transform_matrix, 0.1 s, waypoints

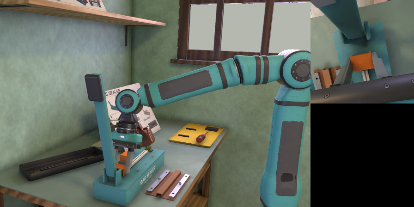R 463 363 887, -9 28 -96, 95 30 0, 41. Camera -184 1004 1305, 61 -77 -21, -78 -63 3
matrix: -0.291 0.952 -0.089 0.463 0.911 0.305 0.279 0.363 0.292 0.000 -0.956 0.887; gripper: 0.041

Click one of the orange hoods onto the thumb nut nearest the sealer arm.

matrix: -0.299 0.950 -0.094 0.462 0.908 0.313 0.277 0.365 0.293 -0.002 -0.956 0.868; gripper: 0.031
